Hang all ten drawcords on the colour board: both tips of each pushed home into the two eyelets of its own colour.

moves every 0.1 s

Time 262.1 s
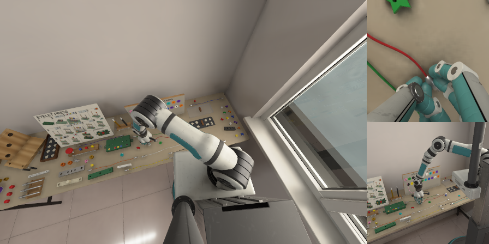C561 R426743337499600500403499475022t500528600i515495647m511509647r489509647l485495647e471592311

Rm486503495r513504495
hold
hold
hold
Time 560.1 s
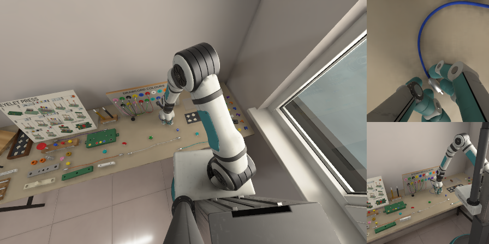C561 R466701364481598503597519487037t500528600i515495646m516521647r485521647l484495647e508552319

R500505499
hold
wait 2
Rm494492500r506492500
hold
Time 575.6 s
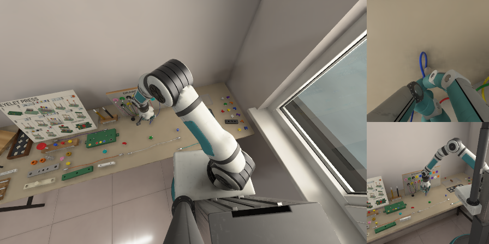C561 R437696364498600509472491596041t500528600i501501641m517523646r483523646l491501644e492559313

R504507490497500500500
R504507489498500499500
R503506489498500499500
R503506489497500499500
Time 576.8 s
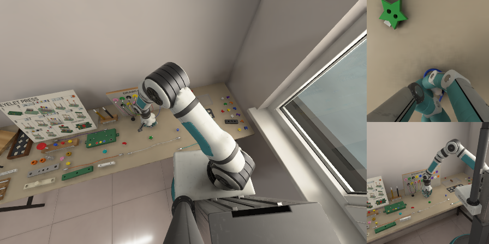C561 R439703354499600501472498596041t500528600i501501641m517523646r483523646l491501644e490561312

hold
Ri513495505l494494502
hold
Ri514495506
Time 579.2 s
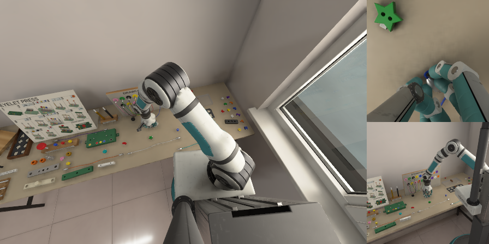C561 R440703354500600502480498598024t500528600i515495646m511511647r488511647l485495647e490560312

Rm489495495r511496495
Rm488498495r513498495
Rm487501495r514501495
hold
hold
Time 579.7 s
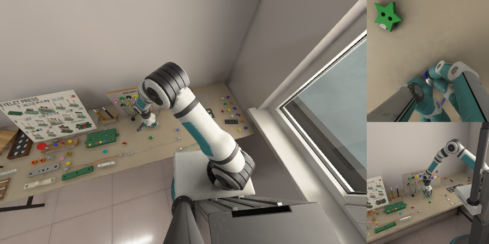C561 R440703354500600502480498598024t500528600i515495646m511511646r489512646l485495647e490561312

hold
R501489499
R501477499
R500463500
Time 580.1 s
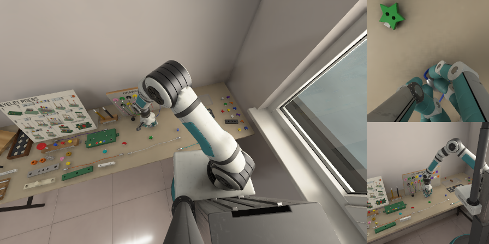C561 R440698354500600502480498598024t500528600i515495646m511512646r489513646l485495647e492558311

R499454503502499500500
R497450510504499501500
R495450516504499501500
R494450520502498501500
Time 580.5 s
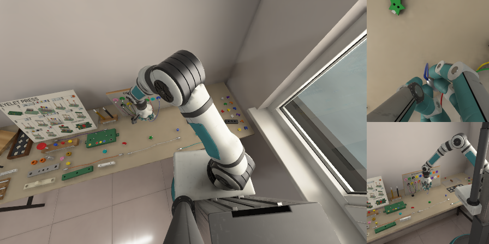C561 R438678358498600507479493598024t500528600i515495646m511512646r489513646l485495647e499548305

R494449522500497500500
R494448522498498500500
R494448521497498500500
R494449519499498500500
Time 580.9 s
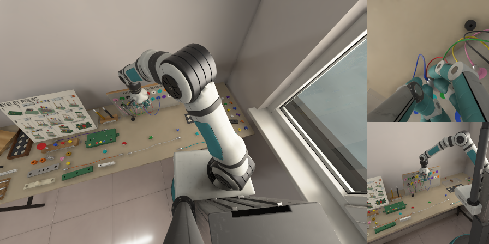C561 R435655368498600504476495597024t500528600i515495646m511512646r489513646l485495647e503545305

R494451518501498500500
R495457516503498500500
R497465513504498500500
R498474509503499500500
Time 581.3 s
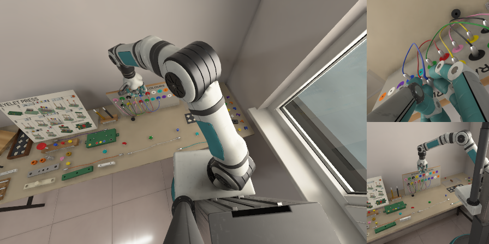C561 R432637375497600508473492596024t500528600i515495646m511512646r489513646l485495647e505543304

R498482506503500500500
R499490503
hold
hold
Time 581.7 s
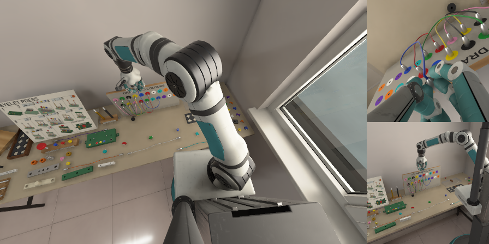C561 R431632377497599510473489596024t500528600i515495646m511512646r489513646l485495647e505543304

hold
hold
hold
hold
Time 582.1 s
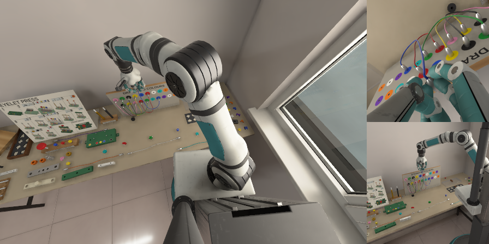C561 R431632377497599510473489596024t500528600i515495646m511512646r489513646l485495647e505543304

R501499501
R499501509498499500500
R497504517496499500500
R496507520495500499500
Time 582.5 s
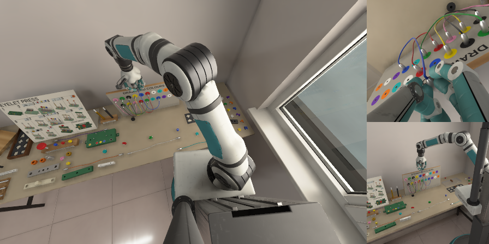C561 R430633381498600507472492596024t500528600i515495646m511512646r489513646l485495647e503546308

R496509518496500499500
R498510510
R501509502
R502504499
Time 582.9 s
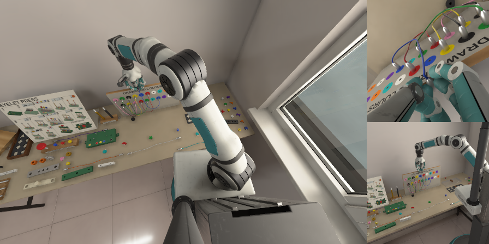C561 R429638386499600503472496596024t500528600i515495646m511512646r489513646l485495647e500552313

hold
hold
hold
hold
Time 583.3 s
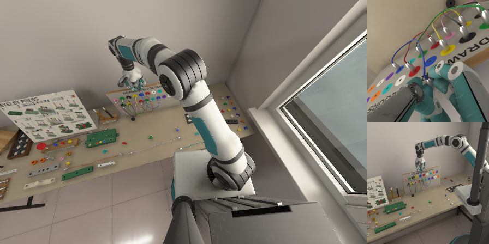C561 R429638386499600504472496596024t500528600i515495646m511512646r490512646l485495647e500552313

R501499499
Rm506508500r494508500
hold
Rm506508499r494508499
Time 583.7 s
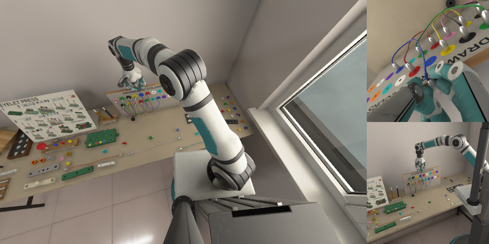C561 R429638386499600504472496596031t500528600i515495646m514517646r486517646l485495647e500552313

Rm506508499r494508499
Rm502504500r498503500
Rm499501501r500501501
Rr502499501
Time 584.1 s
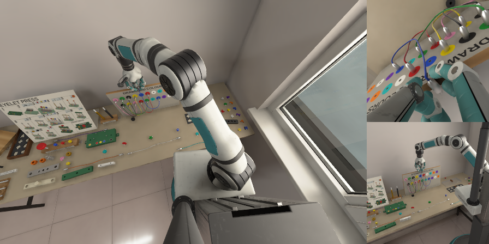C561 R429638386499600504472496596041t500528600i515495646m518523646r482523646l485495647e500552313

Rr502499501
hold
hold
R501500499503500501500
R502500498506499502500
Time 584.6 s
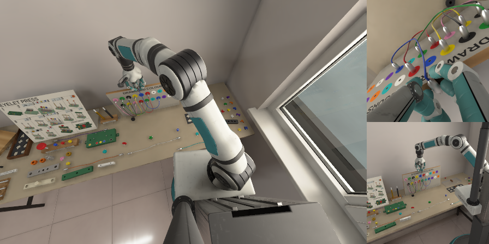C561 R429639387498600505472494596039t500528600i515495646m516522646r484522647l485495647e500552312

R502500497508499502500
R502500497509499503500
R502501498510498503500
R502501498510499503500
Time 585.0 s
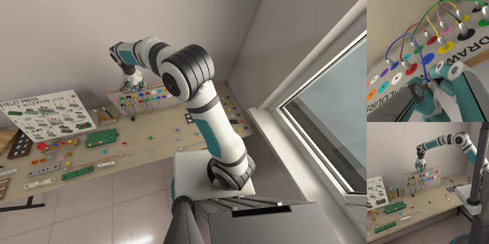C561 R429639386494598518470481593039t500528600i515495646m516522646r484522647l485495647e503546307

R502501498509499503500
R501500498507499502500
R501500499504499501500
hold
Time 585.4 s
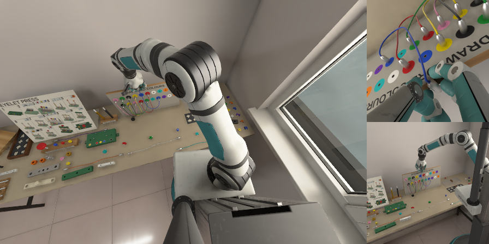C561 R429640387490596528470470591039t500528600i515495646m516522646r484522647l485495647e505543304

hold
hold
Ri489503498m496495501r504495500l511503498
Ri485505493l515505493
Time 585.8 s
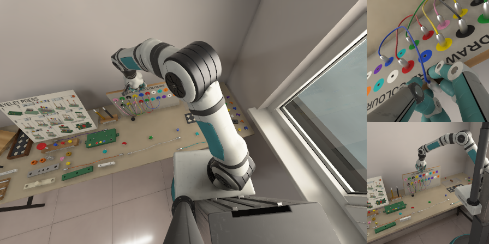C561 R429640387490595528470470590037t500528600i514496646m515521646r485521647l486496646e505543304

Ri484505492r505493500l516505492
Ri486504491m496494499
Ri481504486m494492497r504495499l518504487
Rm493491496r505494497l519503486
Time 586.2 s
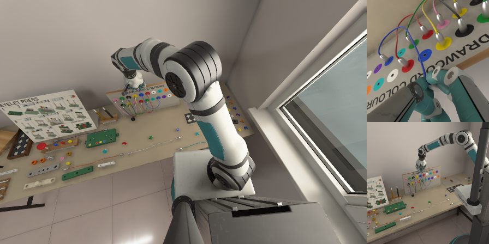C561 R429640387490595528470470590031t500528600i508499644m513516648r487517648l492499644e505543304

Rm493492495r505494496
Rm493495495r506493495
Rm493497495r506494494
Rm493499495
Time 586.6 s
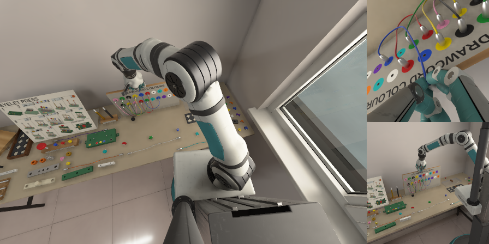C561 R429640387490595528470470590028t500528600i508499644m512514646r487514646l492499644e505543304

R502500498
hold
R501498498
R502494496501501501500
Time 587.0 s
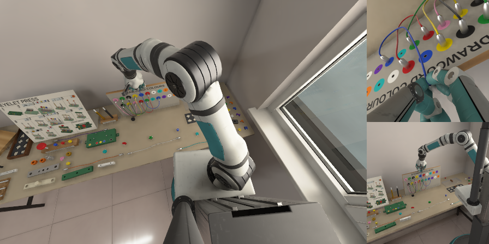C561 R429640386491596528470470591028t500528600i508500644m512516645r487514645l492500644e505543304

R503489492503501501500
R506489481506501502500
R508495471508501503500
R509506468509502503500
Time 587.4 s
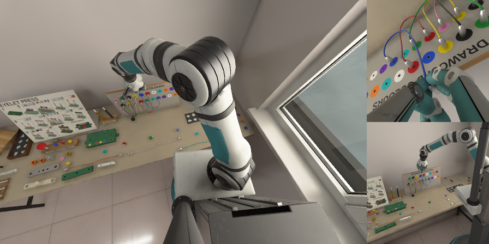C561 R431637379488593536472462588028t500528600i508500644m511516645r487514645l492500644e510537296

R508518473508502502500
R504529486505501501500
R501534498
R500533503
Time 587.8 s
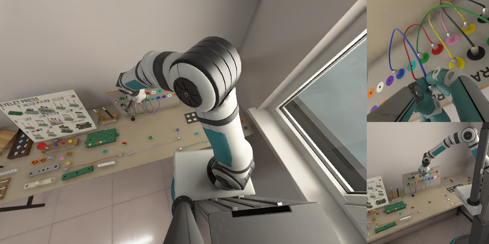C561 R432648373487589543474455585028t500528600i508500644m511516645r487514645l492500644e509537294

R500528504
R500518507
R499508509
R499502506
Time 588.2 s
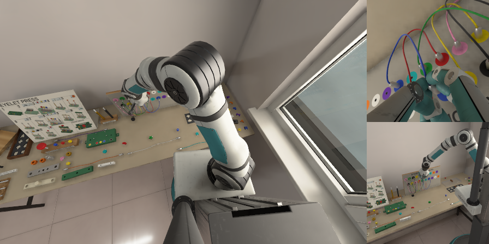C561 R432657376487589543475455586028t500528600i508500644m511516645r487514645l492500644e505541298

hold
hold
hold
hold
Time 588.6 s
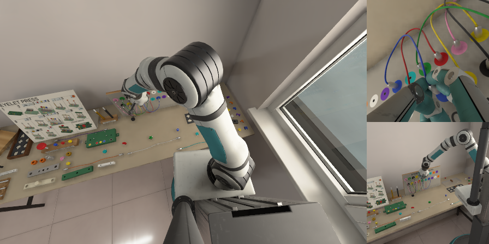C561 R432658377487589543475455586028t500528600i508500644m511516645r487514645l492500644e505541299

hold
hold
hold
hold
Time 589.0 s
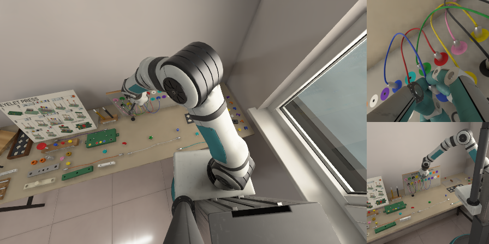C561 R432658377487589543475455586028t500528600i508500644m511516645r487514645l492500644e505541299

hold
hold
hold
hold
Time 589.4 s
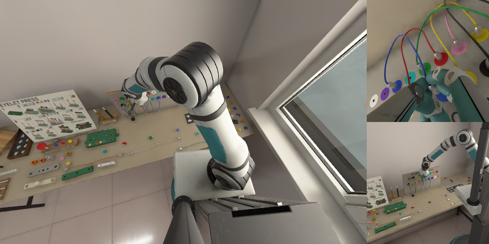C561 R432658377487589543475455586028t500528600i508500644m511516645r487514645l492500644e505541299

R498499500500501500500
R495499502
R496499503
R499498503
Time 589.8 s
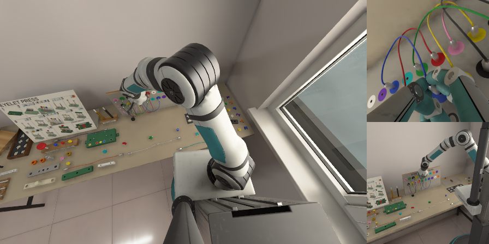C561 R430658378488589543475455586028t500528600i508500644m511516645r487514645l492500644e503542300

R501498503
R501499502
R500499502
R500498503
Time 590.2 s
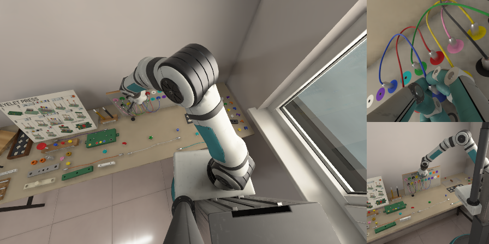C561 R429658379488589543475455586028t500528600i508500644m511516645r487514645l492500644e503543300

R502497504502500501500
R504496505505500502500
R503496505506500502500
R501497505505500502500
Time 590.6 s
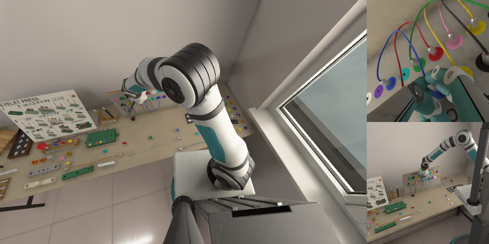C561 R430657381486587548476450583026t500528600i507497644m511514644r488512644l492497644e504542300

R500498505505500501500
R500498505505500501500m500503504r500509505
Rm499502504r502511505
R500499504501500501500m498502503r503513505
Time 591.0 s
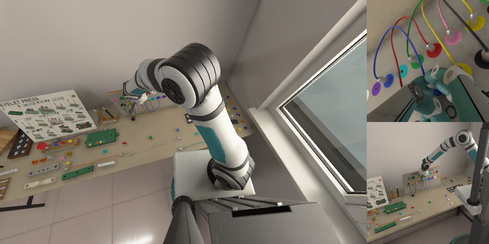C561 R430657382485584552476446581030t500528600i507497644m512516647r488517647l492497644e504542300

Rm498503503r502510504
Rr501503502
Rm498503500r500497499l518506487
hold
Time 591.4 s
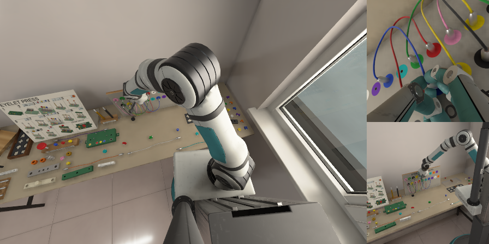C561 R430657382485584552477445581034t500528600i507496644m512518650r489522650l493497644e503542300

hold
Rm500497497
Rm502500498r492504499
Rm503502498r489504499
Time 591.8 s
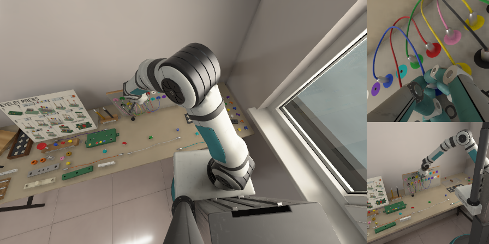C561 R430657382485584552477446581033t500528600i507496644m513518647r487521648l493496644e503542300

Rm503505501r489504499
Rm501503502r492506498
Rm499501502r498506498
Rm498499502r504506499
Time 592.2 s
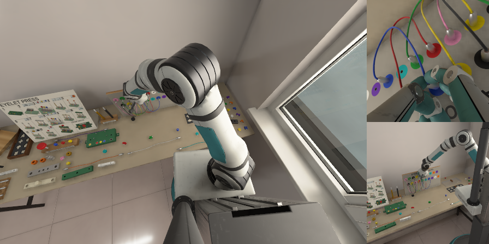C561 R430657382485584552477446581040t500528600i507497643m515521648r478521645l493497644e503542300

hold
hold
hold
hold
R499498506
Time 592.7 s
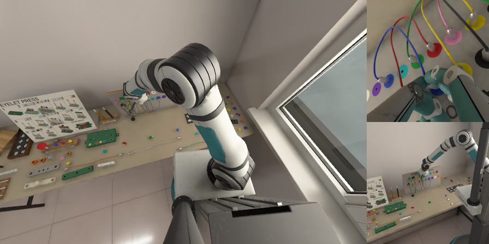C561 R430657382485584552477445581038t500528600i507497643m513521650r481522644l493497644e503542300

R498498508
R498498509m500500499r508498502
R497498511m499501498r513497501
R497499512r516499500
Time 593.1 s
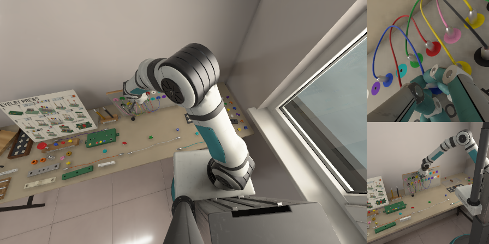C561 R430656383485584552477445581032t500528600i506495643m513518648r486517645l493495644e503542301

R497500511m500505500r513503501
R497501511m502510502r506509503
R497502511m502514504r502514503
R497501511
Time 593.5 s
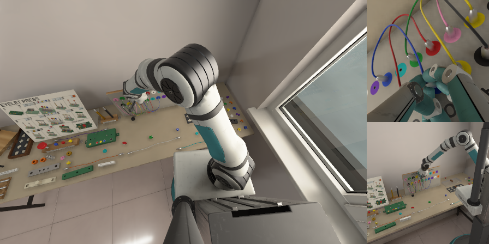C561 R429656384485584553477445580030t500528600i506494643m513517646r490517647l493494644e502542302

R497500512
R497499512m501505503r492506499
Rm501507504r491505499
R497499512m501508504r490505499
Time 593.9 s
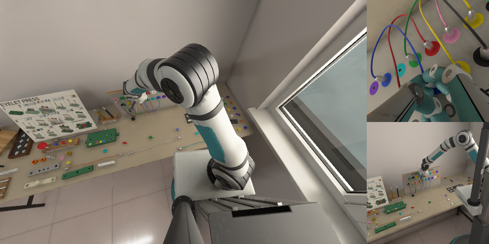C561 R429656384485583553477445580029t500528600i506494643m511516648r487515644l493494644e503542302

Rm503513505r490510502
R499500511500501500500m505517504r490516505
R501501506503501501500m506519504r493521507
R501501502505500502500
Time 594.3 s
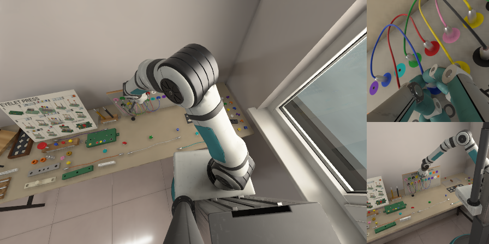C561 R430657383485582555477443579035t500528600i506495643m512519649r482518644l493495644e503542301

R500499505
R499497510m501499499r505500501
R498496513m502498498r508498501
R498496514r510499501
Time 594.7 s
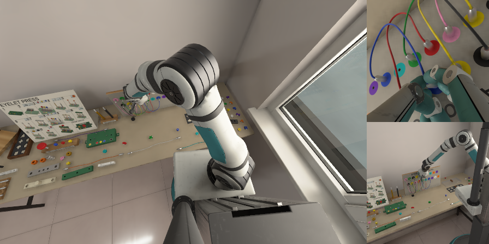C561 R430657383484581557478441578034t500528600i506495643m513518648r484518646l493495644e503542300

R497499513m502502499r510504501
R497500512m502508502r507510501
R498501511m502514505r501516501
R497502511
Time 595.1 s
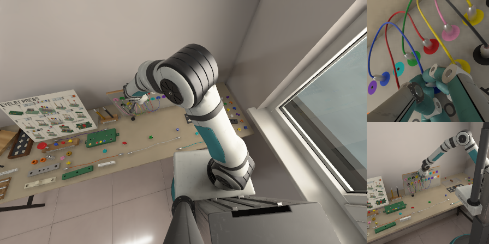C561 R429657384484580557478441577029t500528600i506494643m513515646r489516646l493494644e502542301

R497500511m500506503r495507501
R498498512m500509503r491510502
R498498512m500512504r489513503
Rm501517505r489516505
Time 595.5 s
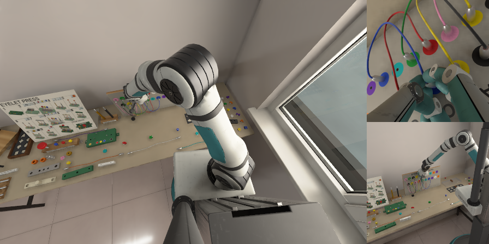C561 R429657384483580557478440577029t500528600i506494643m512516648r486515644l493494644e502542301

Rm503521505r490520506
Rm504524505r492522506
R499498511
R501498504498500500500
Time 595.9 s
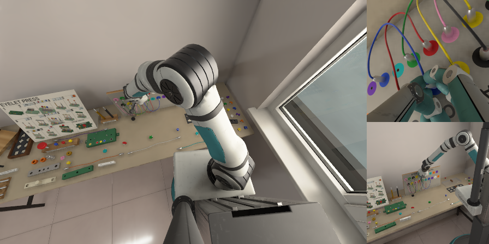C561 R429657384483580557478441577033t500528600i506496643m511519649r485518645l492497644e502542301

R503497497496500499500
R503496497m502501500r500502501
Rm503497499
Ri482502487m504495497r502496500
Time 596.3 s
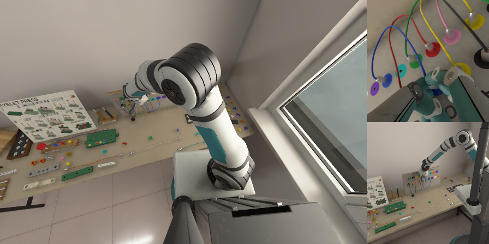C561 R430657381484582555477443579036t500528600i506499643m514521649r484521646l493499644e504541298

hold
Ri501499498m502501497r501499501l500499498
Ri509497501m501503499r500501501l491497501
Ri509497501m500503500r499502500l491497501
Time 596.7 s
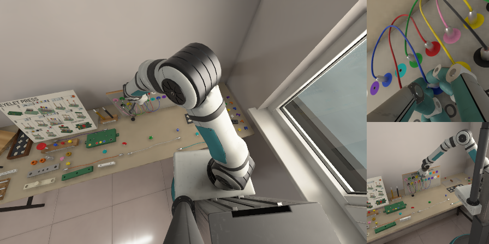C561 R430656381484582554477443579036t500528600i511497643m516520646r485520647l489498644e504541299

R502498498i510498500l491497500
Ri506498501l494498501
Ri502499502l499499502
Ri499499503
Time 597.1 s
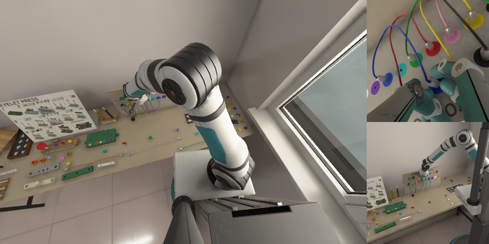C561 R430656381484582554477443579038t500528600i518495645m516521647r484521647l482495646e504541298

Ri498500502
Ri498500501l502500501
hold
Rl501500500
hold
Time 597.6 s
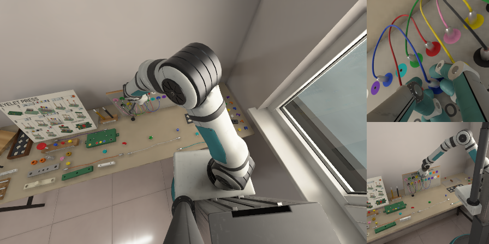C561 R430656381484582554477443579038t500528600i516495646m516521647r484521647l484495647e504541298

hold
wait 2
R504494488
R510491477499501500500
R522491473498503499500
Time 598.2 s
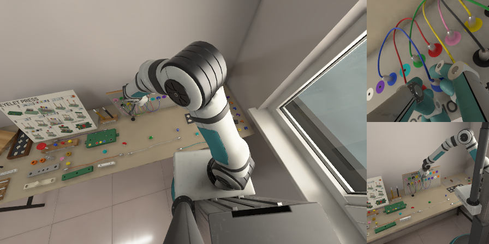C561 R432655376485583554477444580038t500528600i516495646m516521647r484521647l485495646e506539295

R534495475497506498500
R544501483495510498500
R549506491493512498500
R552508495492512497500
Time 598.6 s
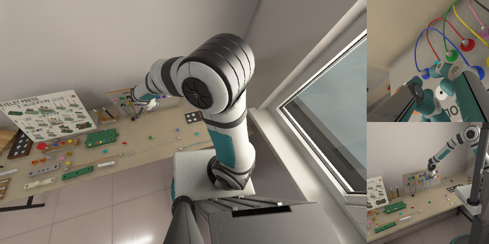C561 R450655369494587549487450586038t500528600i516495646m516521647r484521647l485495646e514533291

R552508495492513497500
R552508495493513497500
R552507495493512498500
R548507495493511499500
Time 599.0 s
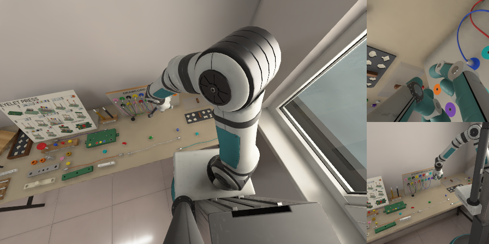C561 R473659367505592539502461592038t500528600i516495646m516521647r484521647l485495646e522531290

R543506496493511499500
R535505497495509498500
R527503497496506499500
R515501498498504500500
